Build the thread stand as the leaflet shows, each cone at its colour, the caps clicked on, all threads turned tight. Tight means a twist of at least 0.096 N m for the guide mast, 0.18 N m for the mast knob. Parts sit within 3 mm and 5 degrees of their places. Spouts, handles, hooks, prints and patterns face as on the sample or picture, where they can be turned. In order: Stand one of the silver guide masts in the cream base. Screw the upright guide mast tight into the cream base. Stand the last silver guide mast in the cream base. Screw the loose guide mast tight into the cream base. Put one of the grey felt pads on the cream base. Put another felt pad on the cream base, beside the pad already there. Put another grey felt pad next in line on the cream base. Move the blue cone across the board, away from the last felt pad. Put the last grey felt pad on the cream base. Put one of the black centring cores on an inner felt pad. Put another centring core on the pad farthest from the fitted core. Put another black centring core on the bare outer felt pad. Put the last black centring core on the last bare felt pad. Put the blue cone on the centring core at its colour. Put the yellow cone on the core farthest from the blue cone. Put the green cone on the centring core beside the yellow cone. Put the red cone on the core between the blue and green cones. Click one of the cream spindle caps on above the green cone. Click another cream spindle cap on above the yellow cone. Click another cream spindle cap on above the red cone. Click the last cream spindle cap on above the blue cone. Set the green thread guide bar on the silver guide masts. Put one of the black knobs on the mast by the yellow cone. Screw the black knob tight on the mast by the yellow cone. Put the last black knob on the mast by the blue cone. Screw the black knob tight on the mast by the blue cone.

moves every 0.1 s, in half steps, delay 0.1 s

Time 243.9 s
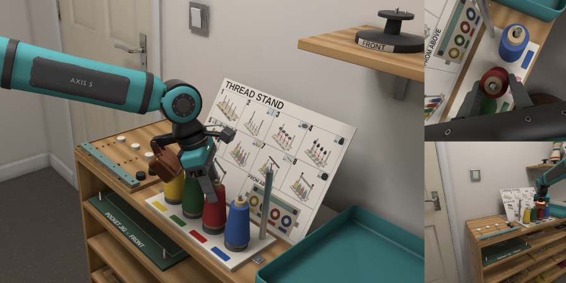C528 R507642447537593493481500402043

hold
hold
R498498498500500500511
hold
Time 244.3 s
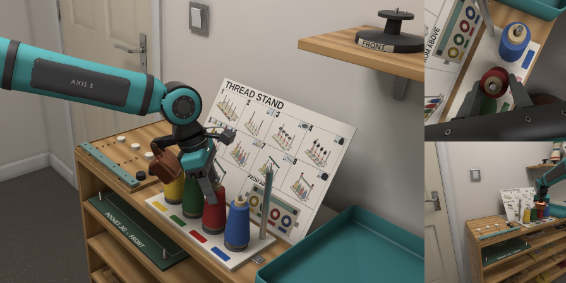C528 R507643447537593493481500402044

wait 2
R496496501
R496488501
R494476499
R486452501
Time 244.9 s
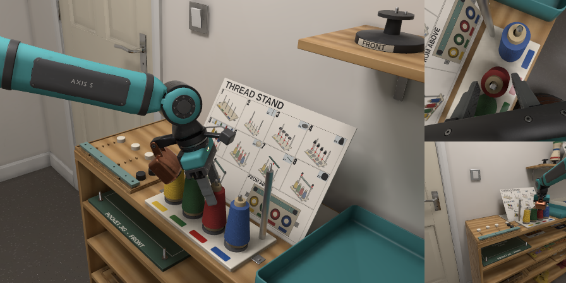C528 R507642447537593493481500402054

R476430503
R460412512
R443412519500500502484
R421432534501500506500
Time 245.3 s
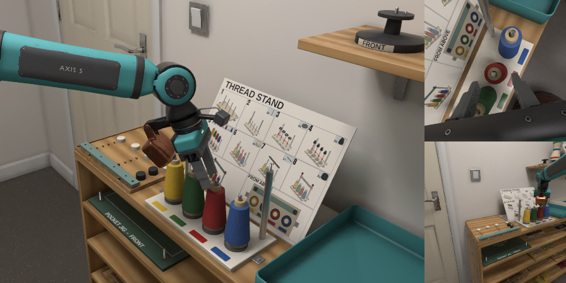C528 R502631448537593493481500402053

R403460547502500510500
R388494564502500512500
R380516576503500514500
R387534589503500516500
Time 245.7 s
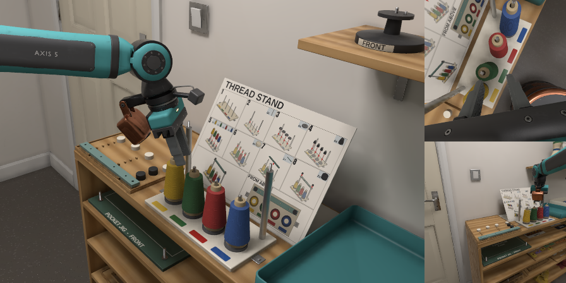C528 R486625457532595493481500402038

R399542599505500517500
R420550613505500517500
R437556625505500515500
R453558634503500516500
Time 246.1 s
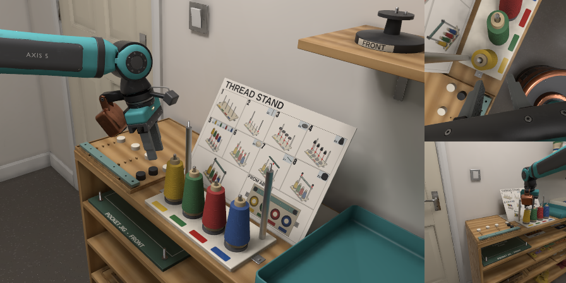C528 R469632475523597495481500402038

R460560638503500516500
R466562639503500518500
R469562639506498519500
R472562636506498519500
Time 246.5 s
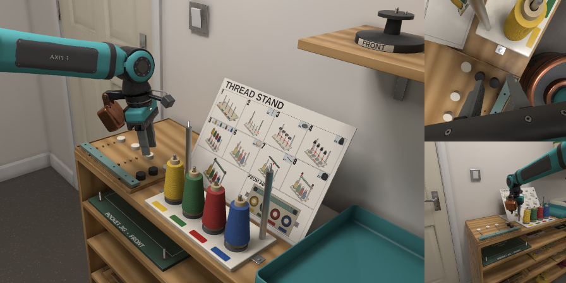C528 R463642499514599496481499402038

R475560631506500519500
R478554620505500515500
R483546603505500513500
R488534576504500509500
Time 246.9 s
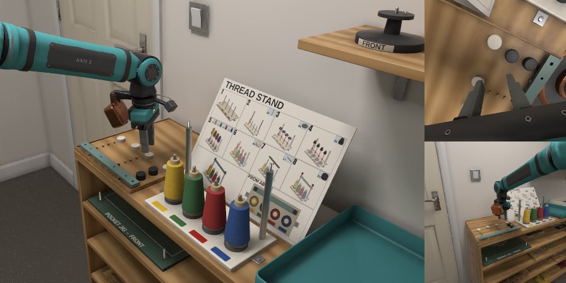C528 R459653521504600498481499402038

R492522551
R497512525
hold
hold
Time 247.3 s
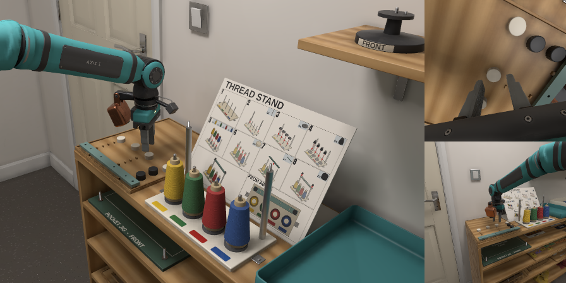C528 R458657529501600500481500402038

R498498500
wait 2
R500502498
R500508500500500502500
R500520500
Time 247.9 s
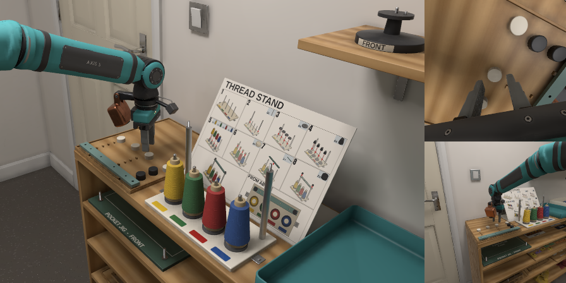C528 R458657529500600500481500402038

R500530500
R498534498
R498532498
R498524498
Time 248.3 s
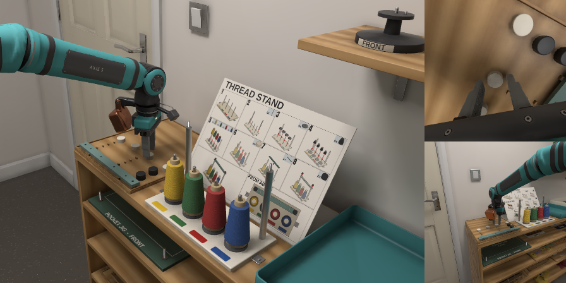C528 R458662530499600500481500402038

R500516500
hold
hold
R498498498
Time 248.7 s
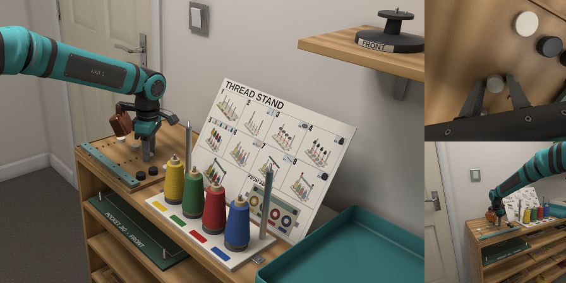C528 R458665530500600500481500402038

hold
hold
R498498498500500500478
hold
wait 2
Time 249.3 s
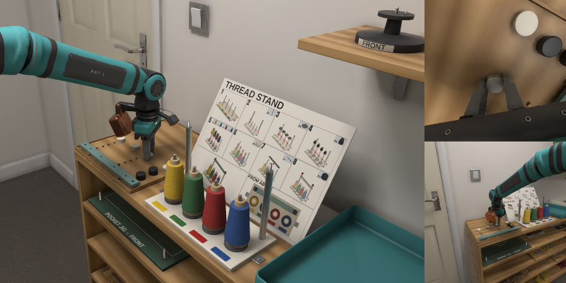C528 R458665530499600500481500402027

R500492498
R501484496
R504466481
R508446460
R517428431
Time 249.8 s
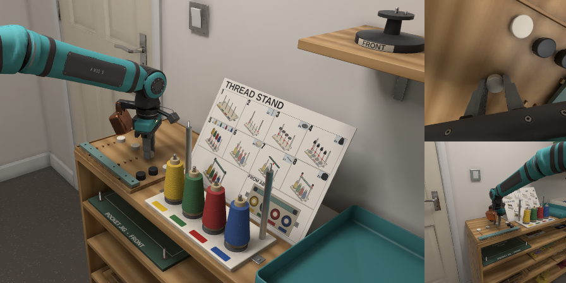C528 R458662528499600500481500402027

R526416405
R533410386
R537406375
R538406370
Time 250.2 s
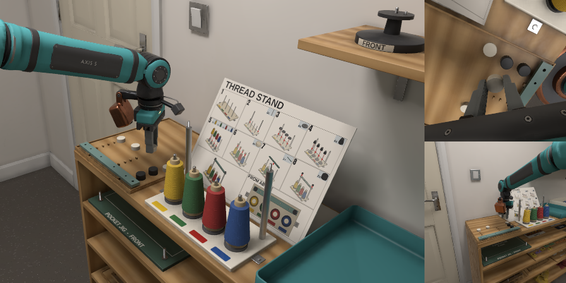C528 R463648512499600501481501402027

R540408370
R545412373
R555418375
R570436378
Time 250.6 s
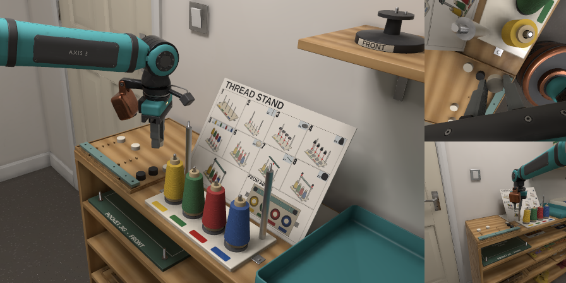C528 R470632490499600501481501402027

R585454382
R591476391
R590496405
R575510426
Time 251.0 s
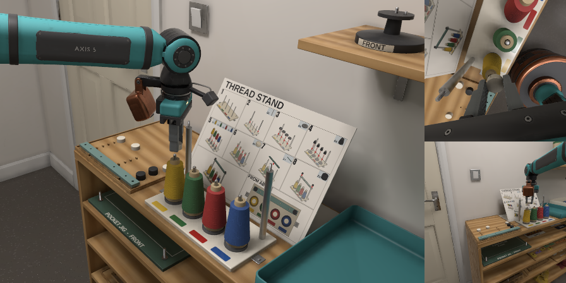C528 R485625470499600501481501402027

R553516449
R531514472
R514508487
R503502495
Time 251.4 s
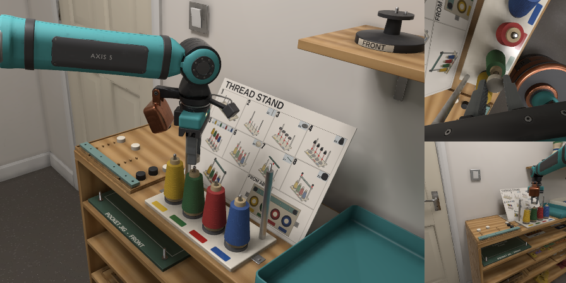C528 R494628461499600500481500402027

hold
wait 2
R498502500
R496506499
R496512499
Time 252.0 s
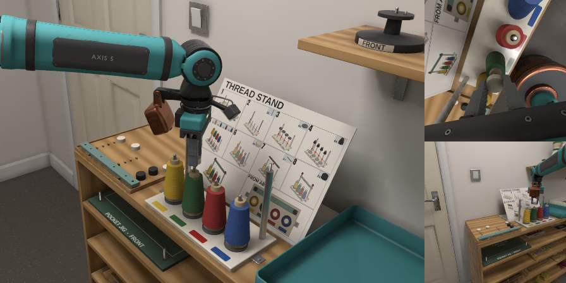C528 R494628461499600500481500402027

R496518499
R498520500
R498522500
R498520500
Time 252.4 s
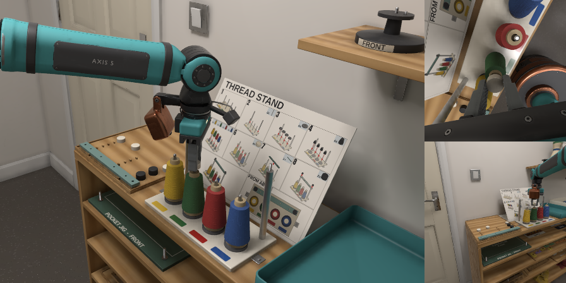C528 R494632461499600500481500402027

R498520498
R498518498
R498520500
hold
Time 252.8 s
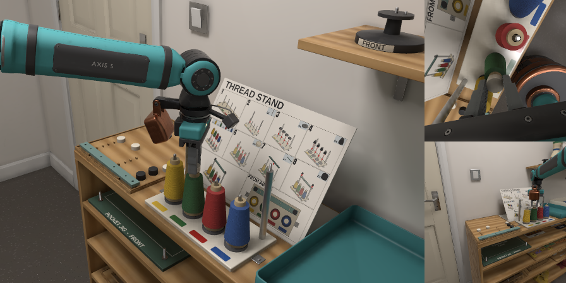C528 R494634461500600500481500402027

R498520500
R498516500
hold
hold
R498510500
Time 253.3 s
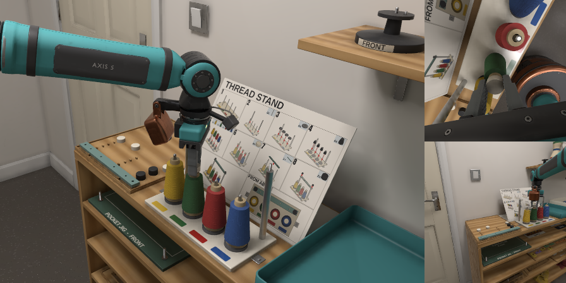C528 R494634461500600500481500402027

R498506500
R498502500
R498498500
hold
R498496500502500500510
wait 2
R496496499500500500500
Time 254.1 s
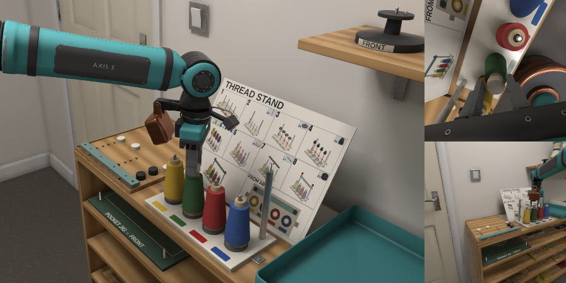C528 R494634461499600500481500402037

hold
R498488498
R496476501
R489458504500500498500
R476448515499500496500
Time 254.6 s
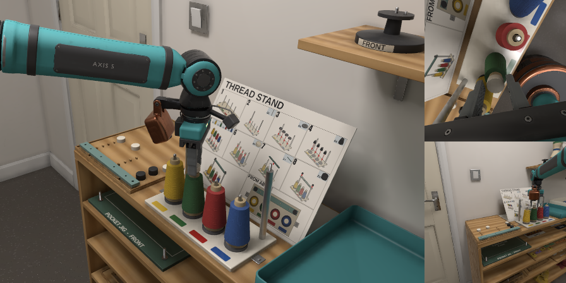C528 R494633461499600500481500402037

R451454530498500492500
R424472548498500490500
R399498567498500488500
R388518581498500488500
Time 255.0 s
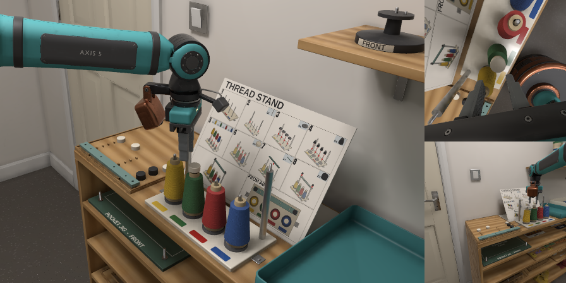C528 R487626466503600499481500402037

R393536597498500488500
R403544609500500490500
R418548620500500492500
R430552628501498494500
